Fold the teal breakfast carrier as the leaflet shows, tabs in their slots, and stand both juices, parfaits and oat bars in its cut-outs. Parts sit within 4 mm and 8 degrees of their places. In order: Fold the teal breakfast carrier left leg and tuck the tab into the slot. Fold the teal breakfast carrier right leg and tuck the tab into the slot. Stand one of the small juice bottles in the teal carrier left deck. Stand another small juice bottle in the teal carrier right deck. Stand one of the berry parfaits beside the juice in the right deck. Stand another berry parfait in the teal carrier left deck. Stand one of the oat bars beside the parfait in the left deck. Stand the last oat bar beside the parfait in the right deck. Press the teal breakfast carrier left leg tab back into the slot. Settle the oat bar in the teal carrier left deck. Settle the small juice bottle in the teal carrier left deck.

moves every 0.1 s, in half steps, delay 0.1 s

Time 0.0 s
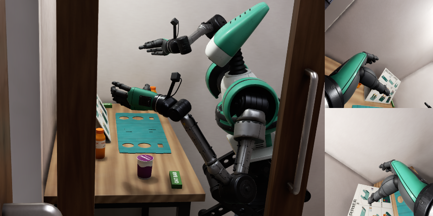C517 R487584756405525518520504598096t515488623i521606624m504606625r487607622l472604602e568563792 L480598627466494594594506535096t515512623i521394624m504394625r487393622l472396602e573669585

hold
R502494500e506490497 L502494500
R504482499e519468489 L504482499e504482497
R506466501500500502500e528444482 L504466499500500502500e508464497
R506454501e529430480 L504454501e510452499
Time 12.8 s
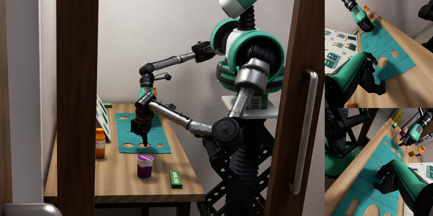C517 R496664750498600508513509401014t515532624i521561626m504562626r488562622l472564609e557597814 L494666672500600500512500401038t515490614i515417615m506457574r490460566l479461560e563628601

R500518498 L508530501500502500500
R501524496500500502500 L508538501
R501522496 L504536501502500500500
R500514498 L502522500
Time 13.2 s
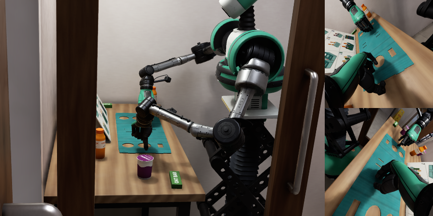C517 R496668749497600508513509401014t515532624i521561626m504562626r488562622l472564609e557598814 L496671672500600500512500401038t515490614i515417615m506456574r490460566l479461560e565629602

R500504500500502500500
hold
hold
L500500500
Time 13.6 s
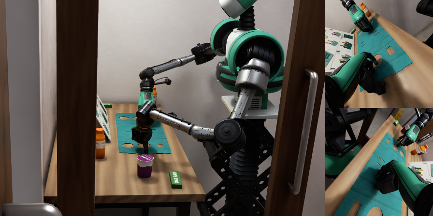C517 R496669749497600509512509401014t515532624i521561626m504562626r488562622l472564609e557599813 L496674672500600501512501401038t515490614i515417615m506456574r490460566l479461560e565629602

hold
hold
R498498500
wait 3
R500502500
R500508500
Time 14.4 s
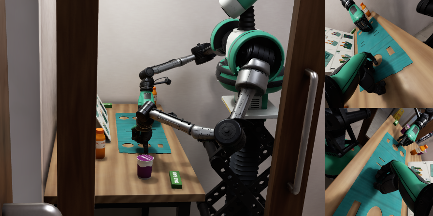C517 R495669749497600509512509401014t515532624i521561626m504562626r488562622l472564609e557599813 L496674672500600501512501401038t515490614i515417615m506456574r490460566l479461560e565629602

R502514500
R502516502i500501500 L498500502
R501518504 L498500502
Ri500504501
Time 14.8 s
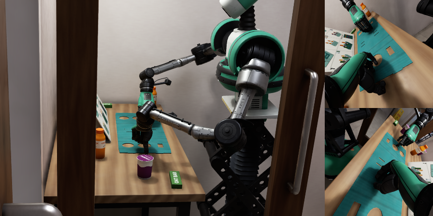C517 R495670748497600508512508401012t515532624i521559625m504561625r488562622l472564609e557599813 L496674672500600501512501401038t515490614i515417615m506456574r490460566l479461560e565629602

R501518506
Ri500506502m500502501
Rm500503501
Ri500507502
Ri500508502
Ri501508503m499504502 L498502500
R501520506i501508503 L498504500
Ri501509503 L498506500
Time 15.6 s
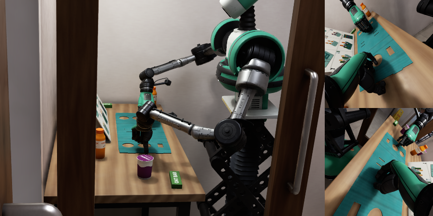C517 R495670748497600507512508401012t515532624i521559624m504561625r488562622l472564609e557600813 L496674672500600501512501401038t515490614i515417615m506456574r490460566l479461560e565629602

L498506502
Ri500510503 L498508502
Ri500511503m500504502
L498508502
Ri501512503 L498508502502502500500
hold
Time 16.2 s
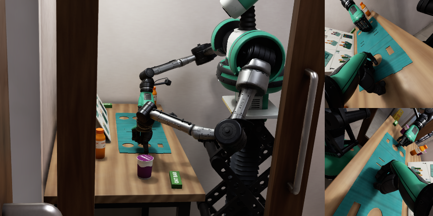C517 R495670748497600507512508401013t515532624i521559625m504561625r488562622l472564609e557600813 L496675672500600500512500401038t515490614i515417615m506456574r490460566l479461560e565629602

Ri501513503
Ri500513503m500504502
Ri500514503 L498510502t500498500i500501500
L498514502t500494499i501505499m500500499r500500499l500500499
L498518502t500488499i501511498m500500497r500500497l500500498
Ri500514504 L498520502t501481497i502518496l500500497
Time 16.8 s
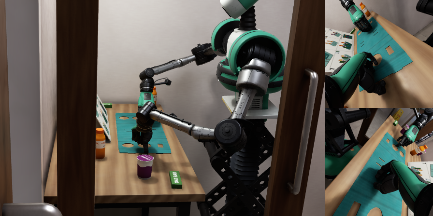C517 R495670749497600507512508401013t515532624i521560625m504562625r488562622l472564609e557600813 L496675672499600501511501401036t515488613i515419614m506456574r490460566l479461559e565629602

Ri500515504m501504502 L498520502t501480496i502518495m500500497r500500497
Lt502489498i502511497m500500497r500500497l501500497
L500520498t501493499i501507498m500500497r500500497
R500522502i501516502m500502501 Lt500497500i500502499m500500497l500499498
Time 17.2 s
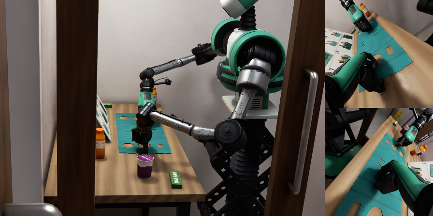C517 R495670749497600507512508401014t515532624i521560626m505563626r488562622l472564609e557600813 L496675672499600502511502401027t515482611i516424613m506456570r491460561l479461556e565629603

Lt500501501i500499501r499499499
R500520502i501516502m499501500
Ri501516503 Lm500500502r500499501l500500501
R500520502i501516503
Ri501516503
Rm500500501 L500520498
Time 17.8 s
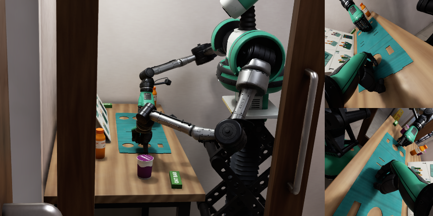C517 R495670749497600507512508401015t515532624i521561625m504563625r488562622l472564609e557600813 L496676672499600502511502401028t515483610i516424612m506456569r490459561l479460555e566629603

Ri501517503 L502522498
hold
Rm500499501 L501524496
L501524496497500496500
Rm500499500 Lm500500501r500500501l500500501
Ri501518503
Rm500499500
hold
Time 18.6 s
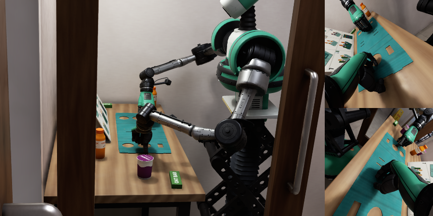C517 R495670749497600507512508401014t515532624i521561625m504562626r488562622l472564609e557600813 L496676672499600502511502401028t515482610i516423611m506456570r490459562l478460556e566629603

L496502501500500500500
hold
Ri501518503 Lt500499499i500501499
Li500501498
L498500500
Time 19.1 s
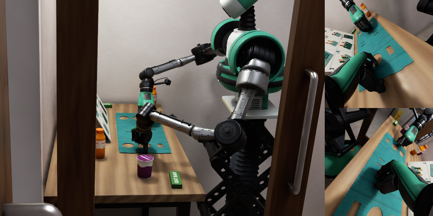C517 R495670749497600508512508401014t515532624i521561625m504561626r488562622l472564609e557600813 L495675672499600502511502401029t515483611i516423613m506456570r490459562l478460556e566629603

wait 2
Li500502499
Ri501519503 Lt500498499i500503499m500500499
Lt500499500i500501500
Ri500519503 Lt500500501i500500501m500500501
Lt500501502i500499502m500500501
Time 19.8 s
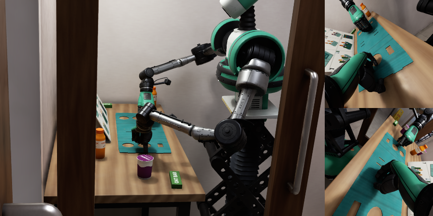C517 R495670749497600508512508401014t515532624i521561625m504561626r488562622l472564609e557600813 L496675672499600502511502401028t515482610i516423612m506456570r490459562l478460556e566629603

Rm500500499 Lt500502503i500498503
Lt500503503i500496504m500500501r500500501l500500501
Lt499504503i500496503m500500502r500500502
Rm500500501 L498504500t499504502l500500501
Lt499504501i499496501
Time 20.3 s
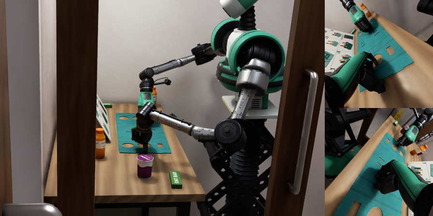C517 R495670749497600508512508401014t515532624i521561625m504561625r488562622l472564609e557599813 L495675672499600502511502401032t515485614i516420615m506456572r490459563l478460557e565629602

Lt499505501
Lt499506502i499497501
hold
Li500498501
Rm500500499 Lt499505501i500499500
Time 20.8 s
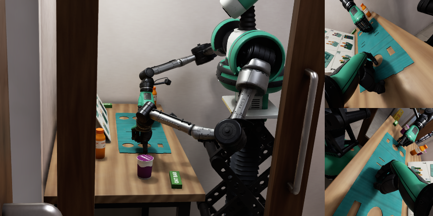C517 R495670749497600508512508401014t515532624i521561625m504561626r488562622l472564609e557600813 L495674672499600502511502401035t514487615i515417617m506456572r490459564l478460557e565629603

Ri501519503 L501514496500500498500t500505500i500500499
L505524493497500494500
Ri501520503 L507528493i500501499
Rm500500501 L505526493497502494500t502505501i501502500
Li501503500
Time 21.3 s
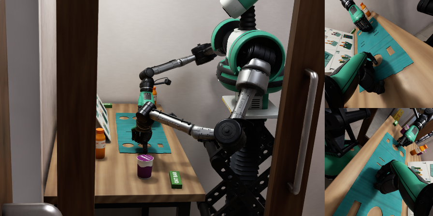C517 R495670749497600507512508401014t515532624i521562625m504561625r488562622l472564609e557599813 L496675672500600501512501401036t513486613i514416615m506456572r490459564l478460557e565629603

Ri501519503 Li502504501
Lt503505502
L505522493i502505501
L505516493
L505514493i502505501
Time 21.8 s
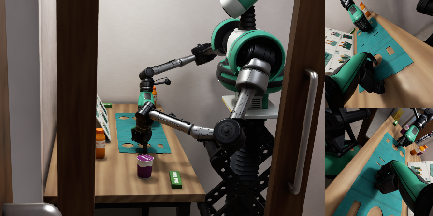C517 R495670749497600507512508401014t515532624i521562625m504561626r488562622l472564609e557600813 L496675672500600501511501401035t513486613i515416614m506456572r490459564l478460557e565629603

L505512495t504505501i501505501
L503510495
Li500503501
Lt502502500i500502501
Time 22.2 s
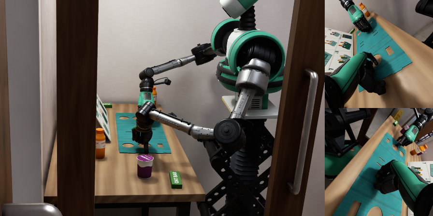C517 R495670749497600508512508401014t515532624i521562625m504561626r488562622l472564609e557600813 L496675672501600501511500401037t516490614i516420615m506456572r490459564l478460557e565629602

Lt501501500
Lt501500500i500501501
Lt500499500
Lt500498500
L502514498t499498500i500499500m500500502r500501502l501501502
L502518498t499494499i500503499m500500501r500501501l501501501
L500520498t499487498i501510498m500500497r499500498l501500499
L500522498t500480496i502518495l500500497
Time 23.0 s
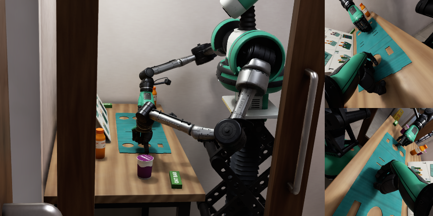C517 R495670749497600508512508401014t515532624i521562625m504561626r488562622l472564609e557599813 L496675672501600501511501401036t516489613i516419615m506456574r491460565l479461559e565629602

L499524496t501482496i502518495m500500497r500500497
L501522496t501489497i502512497m500500497r500500497l501500498
L501522496t500493499i501508499m500500497l501499498
L501522496t500497500i500504500m500500497r500499498l500499498
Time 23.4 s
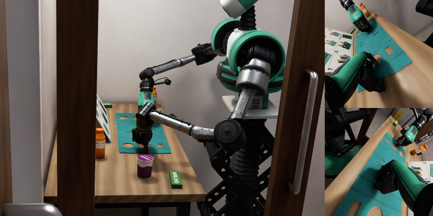C517 R495670749497600508512508401014t515532624i521562626m504561626r488562622l472564609e557599813 L496675672501600501511501401027t516482611i516424612m506456569r490460561l479461556e565629603

L501522496t500501501i500500501
Li500499501m500500501r500499500l500500501
hold
Lm500500503r500500502
hold
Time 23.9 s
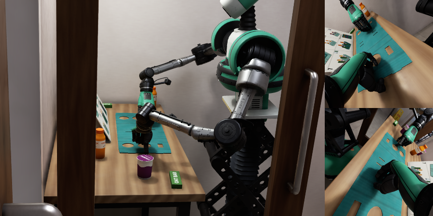C517 R495670749497600508512508401014t515532624i521562626m504561626r488562622l472564609e557600813 L496676672501600501511501401027t516482610i516423611m506456568r490459561l479460555e565629603

L501522496
L501526494
Ri501518502 L503526493497500496500
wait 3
Rm500501500 L496502499500500500500
hold
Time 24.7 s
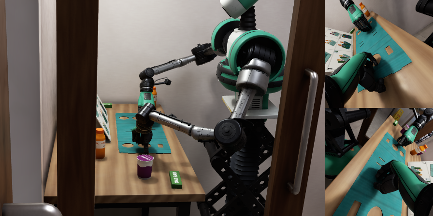C517 R495670749497600508512508401014t515532624i521562625m504561625r488562622l472564609e557600813 L496676672501600501511501401027t516482610i516423611m506456570r490459562l479460555e565629603

Lt500500498i500502499r500500501l500501501
Ri500518504
hold
hold
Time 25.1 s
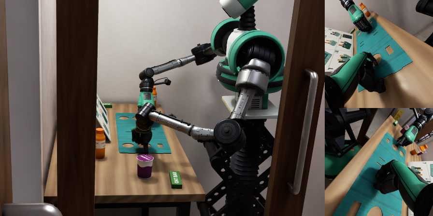C517 R495670749497600508512508401014t515532624i521562625m504561625r488562622l472564609e557600813 L496676672501600501511501401028t516482609i516422611m506456570r490459562l478461556e565629603

Lt500499499i500502499
L498500500
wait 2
Lt500498500i500503499
Lt500499500i500502499
Li500501500
Lt500501501i500499501
Ri501519502 Lt500501502i500498503
Lt500502503i500497505
Lt500503505i500498505
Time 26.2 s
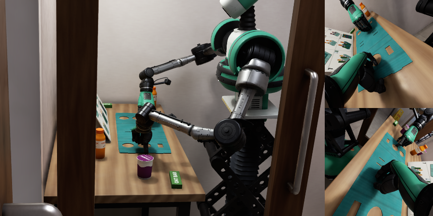C517 R495670749497600508512508401014t515532624i521561625m504562625r488562622l472564609e557599813 L496675672501600501511501401029t516483610i516422612m506456570r490459562l478461556e565629603

Li500497505
Li499495504
Lt498500501i499494503
Lt498501500i499493502
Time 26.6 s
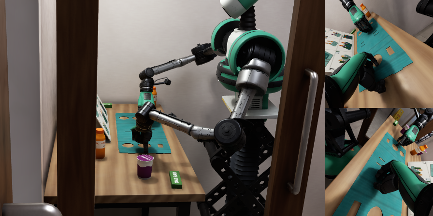C517 R495670749497600508512508401014t515532624i521562625m504562625r488562622l472564609e557600813 L496674672501600502511502401031t515485614i516423616m506456570r490459562l478461556e565629602

Li499492502
Li499492502
Lt501500500i499491502
L498514500i498491501
Ri500519504m500499500 L502524498495500497500
L506530497i498491501
L504530497t502500500i499491501
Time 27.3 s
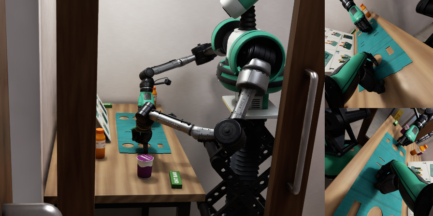C517 R495670749497600508512508401014t515532624i521561626m504561625r488562622l472564609e557600813 L496675672501600502511502401032t514485613i515421615m506456570r490459562l478461556e565629602

Rm500501500 L504530497i499491502
Rm500501500
Ri501520502 Lt503500501
L502526500i500491503
L502520500t504500501
L504514499t504501502i500491504
L504512499
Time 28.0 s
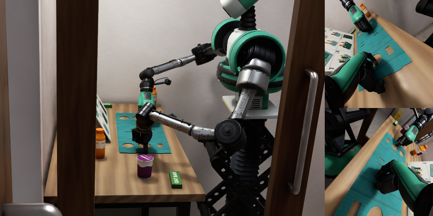C517 R495670749497600508512508401014t515532624i521561626m504562625r488562622l472564609e557600813 L496675671501600502511502401032t515485613i515420615m506456570r490459562l478461556e565629602

R500520502i501520502 L502510502
hold
L502510502t499500500
Lt498500499
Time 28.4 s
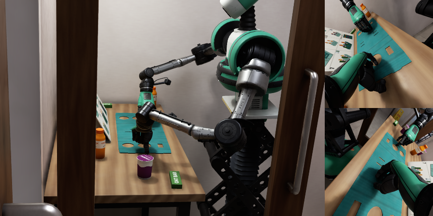C517 R495670749497600508512508401015t515532624i521562625m504562625r488562622l472564609e557600813 L496674671501600502511501401034t518486614i515418617m506456570r490459562l478461556e565629602

Ri501518503 Li500494501
L500512502i500495501
R502520500
Ri501518504 Lt499502497i500499495m500500505r500501504l501500503
L500518502t499501500i500501500m500500504r500501503
L500520502t500495499i501507499m500500501r499500500l500500501
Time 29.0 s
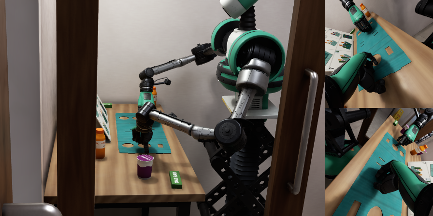C517 R495670749497600508512508401014t515532624i521562625m504562625r488562622l472564609e557600813 L497675671502600501511501401035t515486612i515417614m506457573r490460565l479461558e565629602

L500518498t501487497i502514498m500500497r500500497l500500498
L499522496t501480494i503521494
Ri500518502 L501522496t501486496i503518496m500500497r500500497l501499497
L501520496t500490497i501511498m500500497r500500497
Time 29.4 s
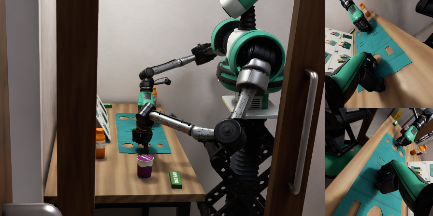C517 R495670749497600507512508401014t515532624i521562626m504562625r488562622l472564609e557599813 L496676672501600502511502401027t516481610i516423612m506456570r490460562l479461556e565629602

Lt500494498i501507499m500500497l501499498
Lt500497499i500502501m500500497r500499498l500499498
L501520496t500501500i500500502m500500499l500500499
Ri501518503 Lm500500501r500499501l500500501
Lm500500502l500501502
Lm500500502r500500502
L501520494495500497500i500499502m500500502
L501522492
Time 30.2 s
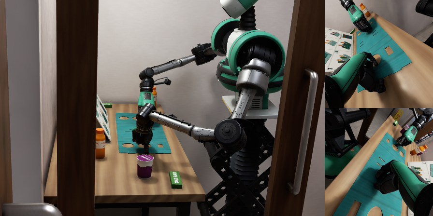C517 R495670749497600507512508401014t515532624i521562625m504562625r488562622l472564609e557600813 L496676672501600502511502401028t516482610i515423611m506456569r490459561l478460555e565629602

L501524490
Li500500502
Lr500500501
Ri501517502
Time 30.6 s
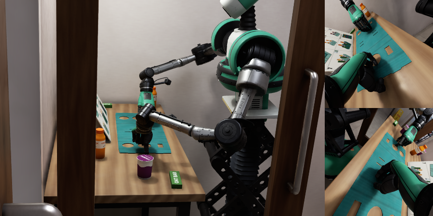C517 R495670749497600507512508401015t515532624i521562626m504562625r488562622l472564609e557600813 L496676672502600502511502401028t516481609i516422611m506456570r490459562l478460556e565629602

hold
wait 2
Ri501516503 L499514494492500497500
L497506496488500498500
L498498498486500498500l501500501
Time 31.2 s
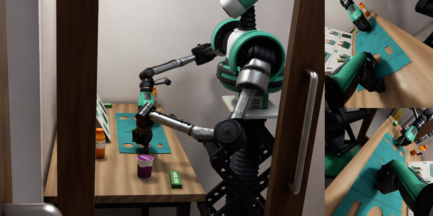C517 R495670749497600507512508401015t515532624i521562625m504562625r488562622l472564609e557600813 L496676671502600500511499401028t516482610i516421611m506456570r490459562l478460556e565629602

L496490503486500498500i500502502
Ri501516504 L495480505482500499500t500499499i500503500
L497482505486500498500i500503499
Lt500498499i500503499r500500499l500500499
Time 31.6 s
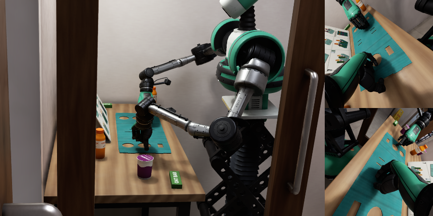C517 R495670749497600507512508401014t515532624i521561625m504562625r488562622l472564609e557600813 L496672671502599489511488401027t516482609i516423613m506456570r490459563l479460557e561628603

Ri500517503 Lt500498499i500503499m500500499
Lt500501498i500498496m500500504r500501504l500501503
Ri500518502 Lt501497498i501502496
Lt501495499i500500498m500500504r499500502l500500503
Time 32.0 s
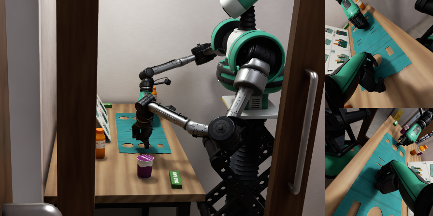C517 R495670749497600507512508401014t515532624i521561626m504562625r488562622l472564609e557599813 L496672671503599487511487401025t516481608i516425609m506457572r491460564l479461558e560628604

L498502500504500501500t499509506i499493506r499500501
L496504501508500503500i499492506
L496508501510500503500i499493505
L496508501512500502500t499504502
